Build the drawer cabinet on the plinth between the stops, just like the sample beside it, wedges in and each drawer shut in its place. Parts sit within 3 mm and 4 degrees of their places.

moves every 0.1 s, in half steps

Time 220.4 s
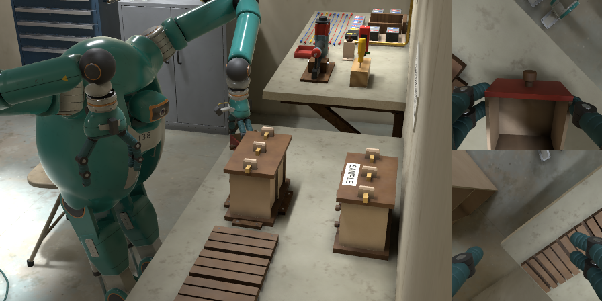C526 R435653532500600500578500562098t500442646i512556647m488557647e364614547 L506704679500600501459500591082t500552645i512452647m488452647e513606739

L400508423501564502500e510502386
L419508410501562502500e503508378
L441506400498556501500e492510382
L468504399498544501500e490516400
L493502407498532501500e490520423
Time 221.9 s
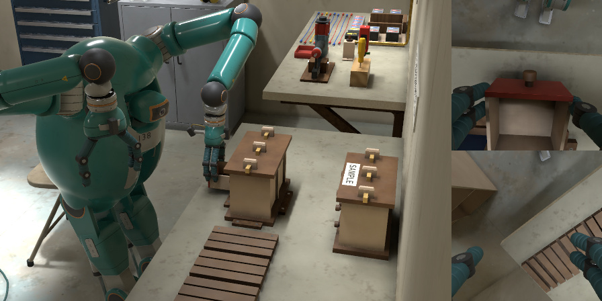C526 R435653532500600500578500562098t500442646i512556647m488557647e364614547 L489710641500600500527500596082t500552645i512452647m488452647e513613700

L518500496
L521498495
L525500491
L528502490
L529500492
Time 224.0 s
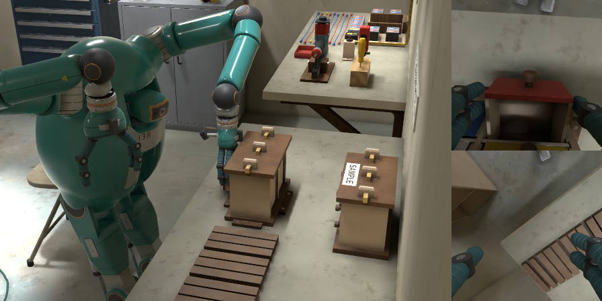C526 R435653532500600500578500562098t500442646i512556647m488557647e364614547 L499710638505600498527501596097t500559645i512444647m488444647e514614701

hold
L496502501
L479506505500500494500
L459510515497502486500
L452512527495502480500
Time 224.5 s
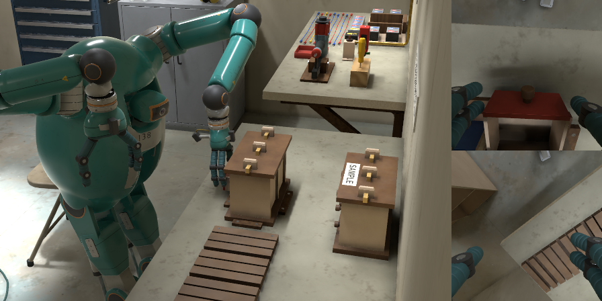C526 R435653532500600500578500562098t500442646i512556647m488557647e364614547 L494712640512599497527500596098t500558645i512443647m488444647e512613699

L460514542494500477500
L476514559493500475500
L490512567494500477500e494484502
L504508554495500487500e500490511
L516504534e508496523
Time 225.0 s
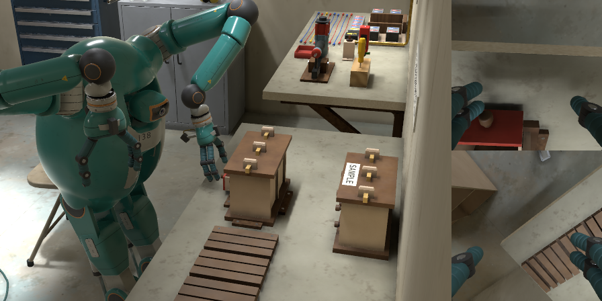C526 R435653532500600500578500562098t500442646i512556647m488557647e364614547 L490715654529595491528500596098t500558645i512443647m488444647e510608698

L530502513e509500526
L538498495
L542496487m500499500
L542500487
L540500488
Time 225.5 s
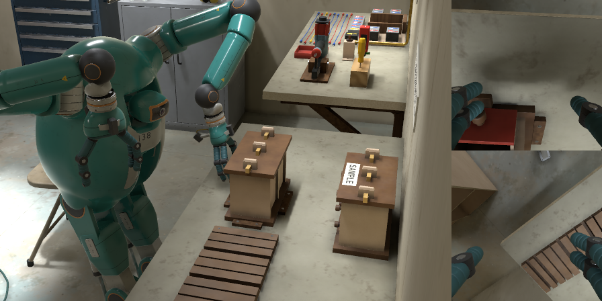C526 R435653532500600500578500562098t500442646i512556647m488557647e364614547 L501714653529595492528500596098t500558645i512443647m488443647e512608704

L532500489
L519498493499500498500
hold
hold
L500500500
L498500501
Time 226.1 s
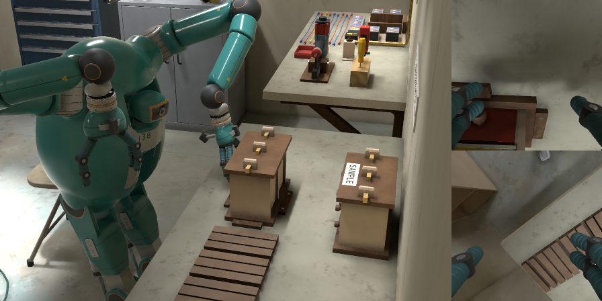C526 R435653532500600500578500562098t500442646i512556647m488557647e364614547 L504714652529595491528500596098t500558645i512443647m488443647e513608705

L482494504
L465482508
L453458510
L447438512e477448506
L447432517e472442510
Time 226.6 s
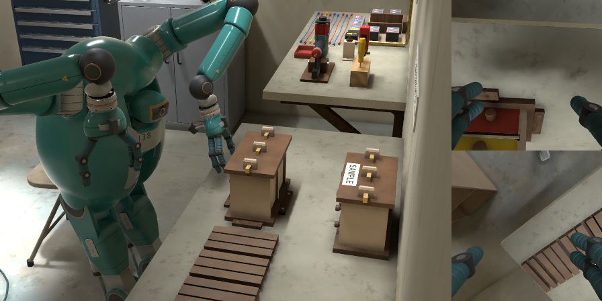C526 R435653532500600500578500562098t500442646i512556647m488557647e364614547 L495706654530595491528500596098t500558645i512443647m488443647e509601706

L447438519e472448510
L457452515
L472468510
L487486505
L496496501
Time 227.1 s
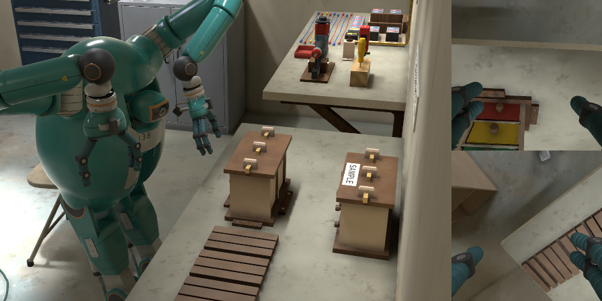C526 R435653532500600500578500562098t500442646i512556647m488557647e364614547 L485694657530595491528500596098t500558645i512443647m488443647e504592708

hold
hold
hold
hold
hold
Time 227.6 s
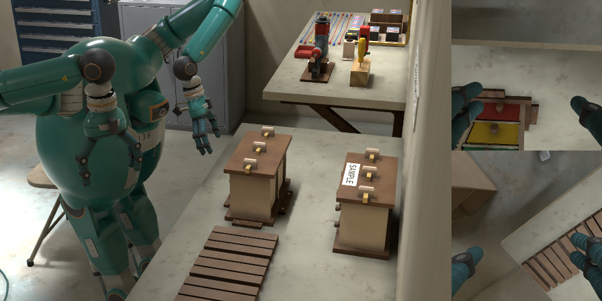C526 R435653532500600500578500562098t500442646i512556647m488557647e364614547 L485694657530595491528500596098t500558645i512443647m488443647e504592708

hold
hold
hold
hold
hold
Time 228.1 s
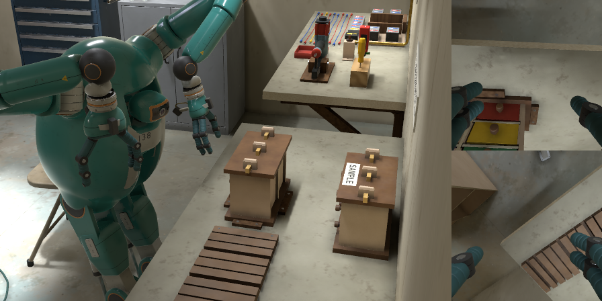C526 R435653532500600500578500562098t500442646i512556647m488557647e364614547 L485694657529595491528500596098t500558645i512443647m488443647e504592708

done
